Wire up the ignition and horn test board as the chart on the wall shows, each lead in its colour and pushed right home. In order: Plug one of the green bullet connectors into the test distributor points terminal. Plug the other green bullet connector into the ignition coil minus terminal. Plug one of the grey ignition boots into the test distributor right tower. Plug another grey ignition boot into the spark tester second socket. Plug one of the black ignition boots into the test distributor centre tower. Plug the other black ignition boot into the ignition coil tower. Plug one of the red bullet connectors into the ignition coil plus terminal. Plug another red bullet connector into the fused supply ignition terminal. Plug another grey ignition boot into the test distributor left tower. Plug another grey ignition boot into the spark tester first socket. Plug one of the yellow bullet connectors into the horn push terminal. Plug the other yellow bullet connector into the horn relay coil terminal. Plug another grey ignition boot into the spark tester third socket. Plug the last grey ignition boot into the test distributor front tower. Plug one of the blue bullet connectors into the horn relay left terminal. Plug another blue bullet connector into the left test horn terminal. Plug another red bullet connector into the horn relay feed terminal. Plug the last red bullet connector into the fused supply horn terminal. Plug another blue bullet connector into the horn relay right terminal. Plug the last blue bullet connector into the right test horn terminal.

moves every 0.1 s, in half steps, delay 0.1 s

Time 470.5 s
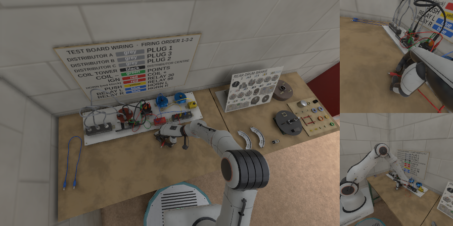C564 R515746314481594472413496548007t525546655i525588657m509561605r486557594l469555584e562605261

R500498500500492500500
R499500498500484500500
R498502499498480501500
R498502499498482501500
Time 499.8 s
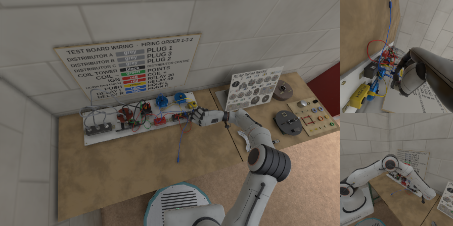C564 R559717362436534569425493435000t525552655i526577657m510564589r486562579l468559572e595622267

R494538514
R497512505502502499500
R500498500
Rt501511494i502491495
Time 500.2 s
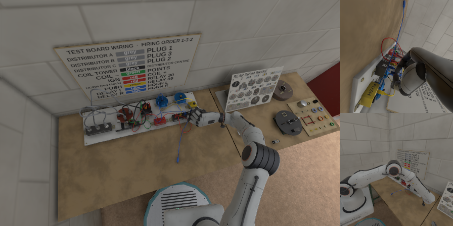C564 R558724365436529571425495434000t525552655i526577657m510564589r486562579l468559572e596632272

Rt501507496i501494497m500500499r500500499
Rt501506497i501495498
hold
hold
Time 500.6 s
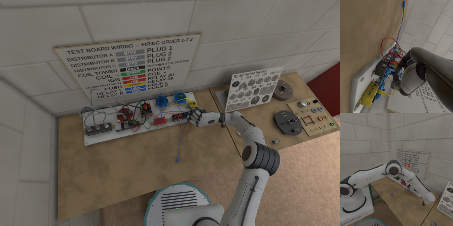C564 R558724365436529571425495434000t525552655i526577657m510564588r486561579l468559572e596632272

Rm500500501
hold
hold
hold
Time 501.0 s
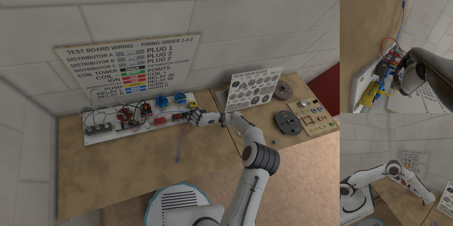C564 R558724365436529571425495434000t525552655i526577657m510564589r486561579l468559572e596632272

hold
hold
hold
hold
hold
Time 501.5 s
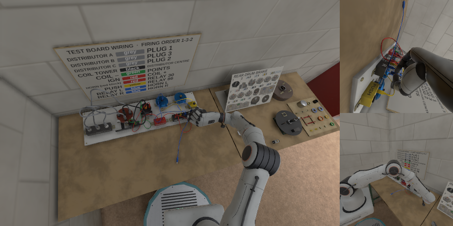C564 R558724365436529571425495434000t525552655i526577657m510564589r486561579l468559572e596632272

hold
hold
hold
hold
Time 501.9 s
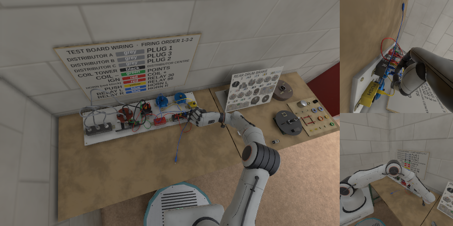C564 R558724365436529571425495434000t525552655i526577657m510564589r486561579l468559572e596632272

hold
hold
hold
hold
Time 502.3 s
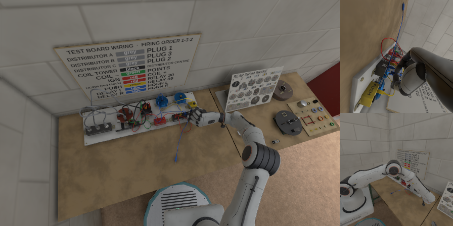C564 R558724365436529571425495434000t525552655i526577657m510564589r486561579l468559572e596632272

hold
hold
hold
hold
hold
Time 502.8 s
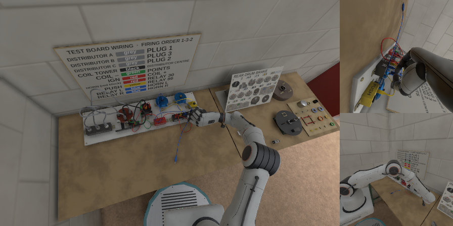C564 R558724365436529571425495434000t525552655i526577657m510564589r486561579l468559572e596632272

hold
hold
hold
hold
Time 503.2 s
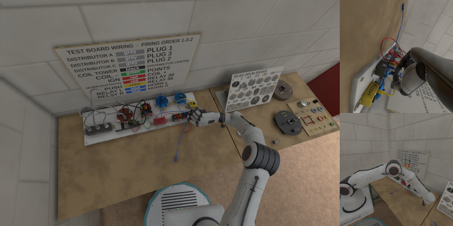C564 R558724365436529571425495434000t525552655i526577657m510564589r486561579l468559572e596632272

hold
hold
hold
hold
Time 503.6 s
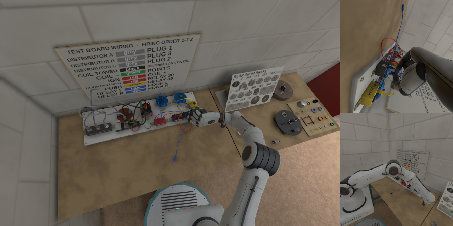C564 R558724365436529571425495434000t525552655i526577657m510564589r486561579l468559572e596632272

hold
hold
hold
hold
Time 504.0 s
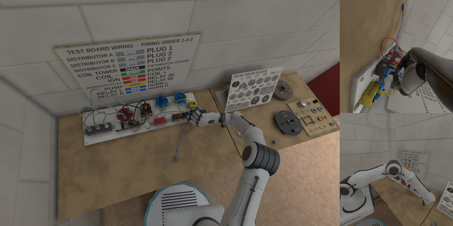C564 R558724365436529571425495434000t525552655i526577657m510564589r486561579l468559572e596632272

hold
hold
hold
hold
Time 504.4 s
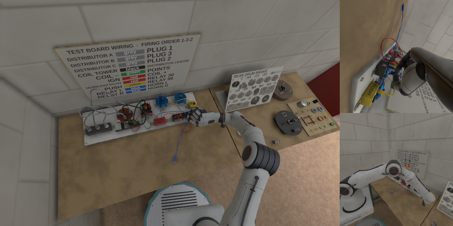C564 R558724365436529571425495434000t525552655i526577657m510564589r486561579l468559572e596632272

hold
hold
hold
hold
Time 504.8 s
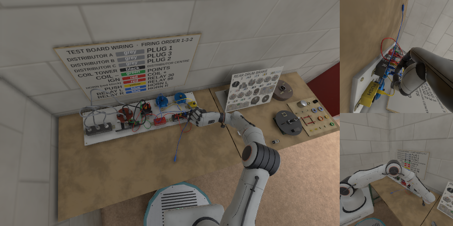C564 R558724365436529571425495434000t525552655i526577657m510564589r486561579l468559572e596632272

hold
hold
hold
hold
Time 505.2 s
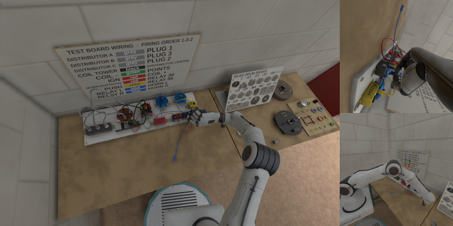C564 R558724365436529571425495434000t525552655i526577657m510564589r486561579l468559572e596632272

hold
R498500499503500497500
R498500499507500494500
R498500499507500494500
R497500497503500495500
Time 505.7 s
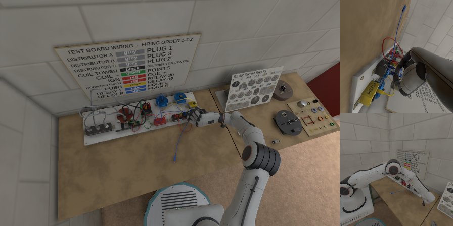C564 R558724365437529572425499434000t525552655i526577657m510564589r486561579l468559572e596631272

R497502497
R499502498
R502504499
R502504499
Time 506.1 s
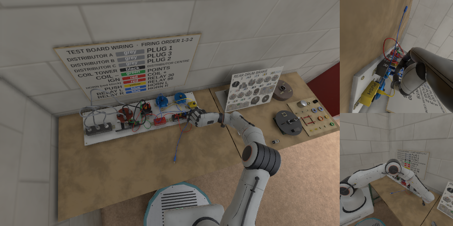C564 R558725365437529572425500434000t525552655i526577657m510564589r486561579l468559572e595630272

R499504498
R499504498
R499504498
R499504498
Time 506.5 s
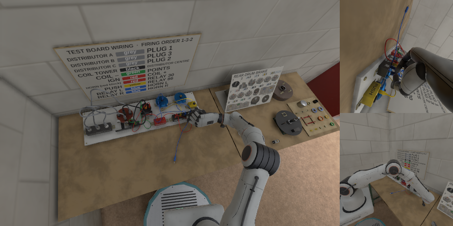C564 R558726365437529572425500434000t525552655i526577657m510564589r486561579l468559572e595631272

R499504498i501495497
R499498498t501508496i501493496
Rt501509496i501492496
hold
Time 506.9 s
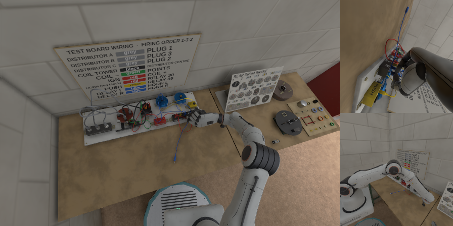C564 R558726365437529572425500434000t525552655i526578657m510564589r486561579l468559572e595632272

Rt501509495
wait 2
Rt501508496
R499500498t501509496
R499504498t502510495i502491495
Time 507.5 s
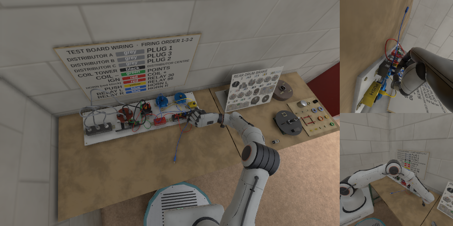C564 R558726365437529572425500434000t524552655i526578657m510564589r486561579l468559572e595631272

R499508498
R499512498t502512494i502489494
R500514500t502514492i502487492
R500512500t503516491i503485491
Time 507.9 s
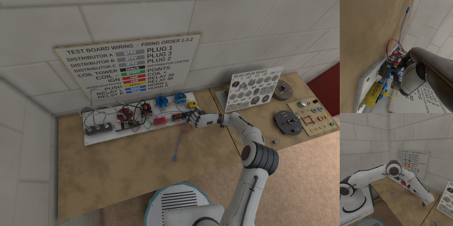C564 R558728365437529572425501434000t524553654i526578657m510564589r486561579l468559572e596632273

R501514498t504518490i504483490
R501516498t504520489i504481488
R499518498t504521489i504480488
R500516500
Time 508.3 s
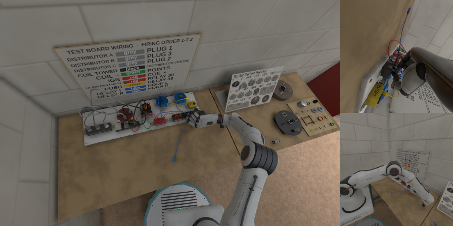C564 R558730365437529572425500434000t523553654i526578657m510564589r486561579l468559572e596634273

R499516498t505521489
R499520498t505520489i504479486
R499520498
R500500500500500500500
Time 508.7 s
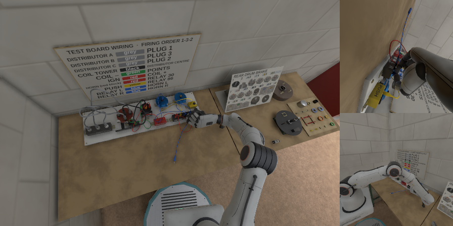C564 R558730365437529572425501434000t521554654i526578657m510564589r486561579l468559572e596635273

hold
hold
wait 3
R501498498t505518490i504481488
Rt502508496i502491495
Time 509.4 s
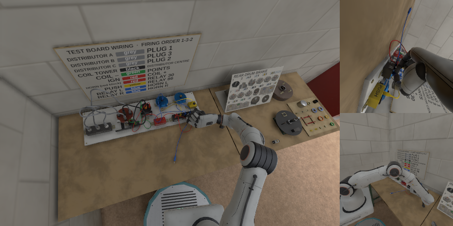C564 R558730365437529572425500434000t522554654i526578657m510564589r486561579l468559572e596635273

Rt500499500i501500500
Ri500501500
Rt500498500i499502500
Rt500497500i499502500
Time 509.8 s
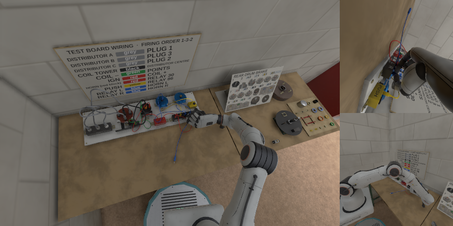C564 R558730365437529572425500434000t522552654i527579658m510564589r486561579l468559572e596634273

Rt500496500i500504500
Rt501494500i499509499m500498507r500498506l501498505
Rt502496500i499507499m499499508r500498505l501498504
Ri499503499m499500508r500497509l501497508
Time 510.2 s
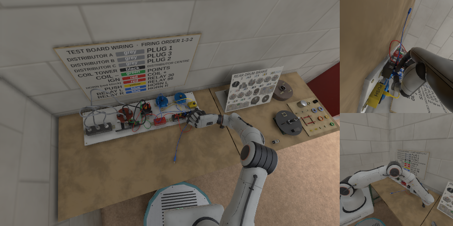C564 R558730365437529572425500434004t522548654i526584657m510563591r486561580l468559573e596634273

Rm500500508r500499506l501499504
Rm500500503r500500505
Rt501501500m500500503r500500503l501500502
Rm500500503r500500503
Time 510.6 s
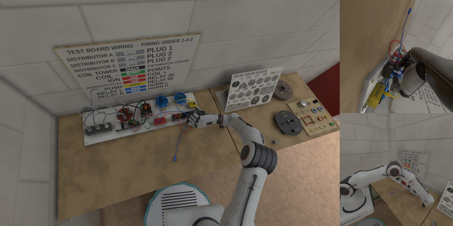C564 R558730365437529572425500434008t523546654i525588657m509562601r486558589l469556580e596634273

R501496496497500497500m500499505r500500503l500500502
R505492490491500492500m500500503r500499502l500500503
R510488485484500486500r500499502
R515484479477500479500
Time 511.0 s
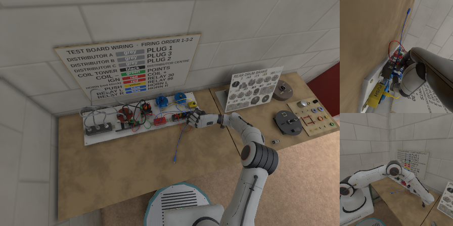C564 R559730364438532571425501434007t524547654i525588657m509562605r486558593l469556582e596632272

R523476471472500475500
R532466460465500471500
R535462457469500473500
R529464463484500486500
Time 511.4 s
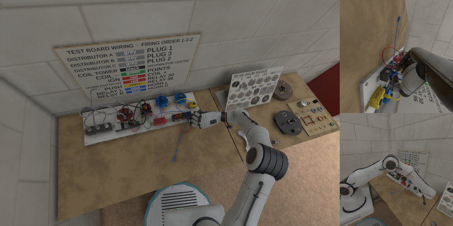C564 R564727358446557563425501434007t524547654i525588657m509562605r486557594l469556584e593621267

R515472456484504494500
R498480440473512493500
R476488432462518490500
R456504434454522490500
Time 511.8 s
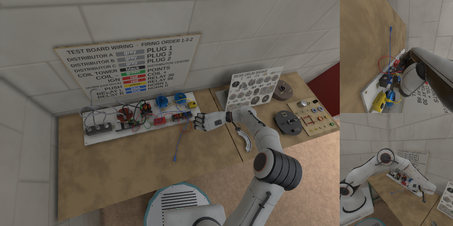C564 R569721347454570555422497438007t524547654i525588657m509562605r486557594l469556584e592610260

R444514437451524489500
R446516434451524489500
R447514432453526488500
R447514430453526488500
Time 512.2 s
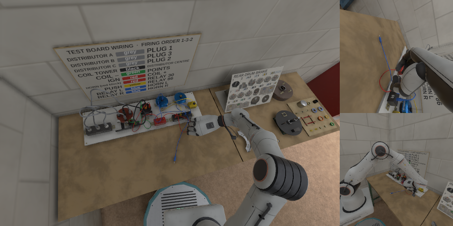C564 R559725332470589533411486457007t524547654i525588657m509562605r486557594l469556584e584602255

R445516431453526488500
R445518431453528488500
R446518428455528488500
R448516427455528488500
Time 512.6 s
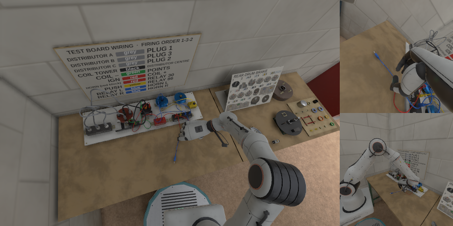C564 R548730315484599504403485482007t524547654i525588657m509562605r486557594l469556584e576598253

R448520427455528488500
R449528429457528487500
R461536445468522490500
R482542472484510496500
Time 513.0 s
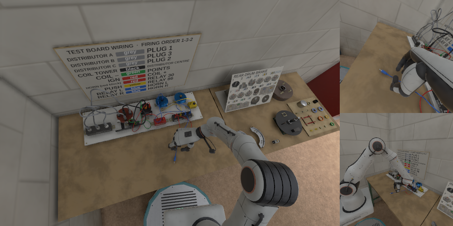C564 R537735298492596473400494508007t524547654i525588657m509562605r486557594l469556584e570597253

R495534491
R501516498
hold
hold
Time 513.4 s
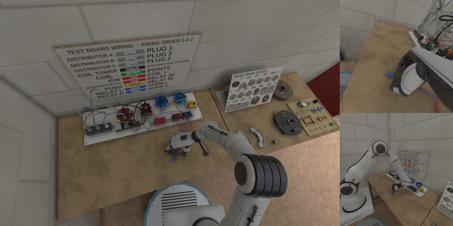C564 R535742294493594466401497512007t524547654i525588657m509562605r486557594l469556584e569601257

hold
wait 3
R499500496500502500500t500498500i500501500
R498502492500504500500
R499502488500506500500
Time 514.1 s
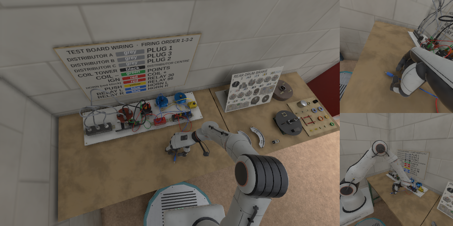C564 R535742294493594467401497513007t524546654i525588657m509562605r486557594l469556584e570601256

R499504488500506500500
R497504490500504500500
R498506492500504500500
R500508492500504500500
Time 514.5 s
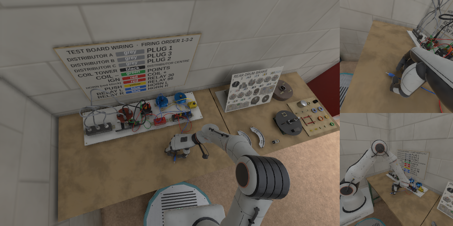C564 R534743292491594467401497517009t524545654i525589657m509562605r486557594l469556584e570600256

R500508492
R498508494
R499510496500502500500
R501510498
